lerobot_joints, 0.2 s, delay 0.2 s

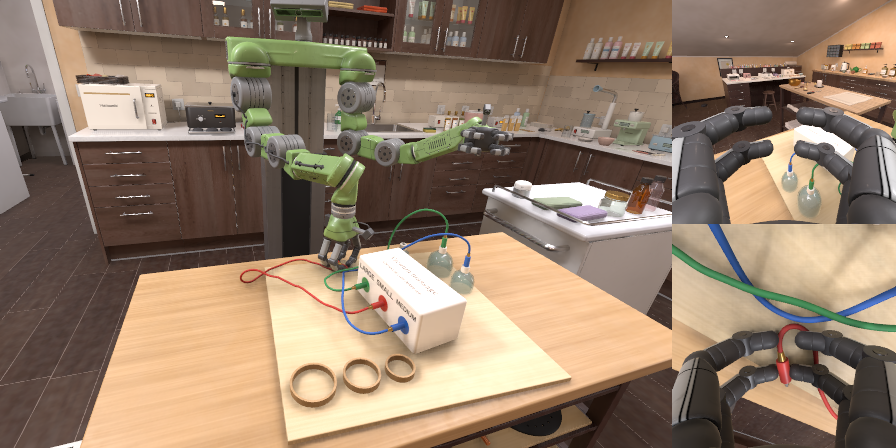R joints -14 32 47 20 138 122 -150, 634 -59 9, 1 -1 -100, 54 -84 1, 13, tips 19 -12 131, 18 17 129, -18 12 131, -18 -13 131. L joints 33 0 74 44 103 -81 52, 676 306 329, 83 -56 2, -56 -83 -2, 20, tips 19 18 131, 18 -18 130, -18 -18 131, -18 18 131. Torso joints 665. Base. Camera 1339 -356 479, -85 34 -41, 35 94 5
{"right_j1.pos": -14.2, "right_j2.pos": 31.8, "right_j3.pos": 46.9, "right_j4.pos": 20.1, "right_j5.pos": 137.7, "right_j6.pos": 121.7, "right_j7.pos": -150.2, "right_grip.pos": 10, "right_thumb_x.pos": 18.7, "right_thumb_y.pos": -11.7, "right_thumb_z.pos": 130.8, "right_index_x.pos": 18.4, "right_index_y.pos": 17.5, "right_index_z.pos": 129.0, "right_middle_x.pos": -18.4, "right_middle_y.pos": 12.1, "right_middle_z.pos": 131.2, "right_ring_x.pos": -18.4, "right_ring_y.pos": -13.1, "right_ring_z.pos": 131.3, "left_j1.pos": 32.6, "left_j2.pos": 0.1, "left_j3.pos": 74.0, "left_j4.pos": 44.3, "left_j5.pos": 102.9, "left_j6.pos": -81.2, "left_j7.pos": 52.0, "left_grip.pos": 16, "left_thumb_x.pos": 18.6, "left_thumb_y.pos": 18.1, "left_thumb_z.pos": 130.8, "left_index_x.pos": 18.4, "left_index_y.pos": -18.4, "left_index_z.pos": 130.5, "left_middle_x.pos": -18.4, "left_middle_y.pos": -17.8, "left_middle_z.pos": 130.7, "left_ring_x.pos": -18.4, "left_ring_y.pos": 18.3, "left_ring_z.pos": 130.8, "t1.pos": 665.0, "forward.pos": 0.0, "left.pos": 0.0, "turn_left.pos": 0.0}

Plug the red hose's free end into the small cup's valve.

{"right_j1.pos": -14.1, "right_j2.pos": 32.4, "right_j3.pos": 46.0, "right_j4.pos": 19.7, "right_j5.pos": 138.0, "right_j6.pos": 121.5, "right_j7.pos": -150.1, "right_grip.pos": 8, "right_thumb_x.pos": 18.7, "right_thumb_y.pos": -7.0, "right_thumb_z.pos": 131.0, "right_index_x.pos": 18.4, "right_index_y.pos": 19.3, "right_index_z.pos": 131.0, "right_middle_x.pos": -18.4, "right_middle_y.pos": 12.7, "right_middle_z.pos": 129.9, "right_ring_x.pos": -18.4, "right_ring_y.pos": -13.5, "right_ring_z.pos": 130.3, "left_j1.pos": 32.5, "left_j2.pos": 0.3, "left_j3.pos": 73.9, "left_j4.pos": 44.1, "left_j5.pos": 102.8, "left_j6.pos": -81.2, "left_j7.pos": 51.9, "left_grip.pos": 16, "left_thumb_x.pos": 18.6, "left_thumb_y.pos": 18.3, "left_thumb_z.pos": 131.2, "left_index_x.pos": 18.4, "left_index_y.pos": -18.3, "left_index_z.pos": 130.6, "left_middle_x.pos": -18.4, "left_middle_y.pos": -17.7, "left_middle_z.pos": 130.7, "left_ring_x.pos": -18.4, "left_ring_y.pos": 18.9, "left_ring_z.pos": 131.2, "t1.pos": 664.7, "forward.pos": 0.1, "left.pos": 0.0, "turn_left.pos": 0.0}
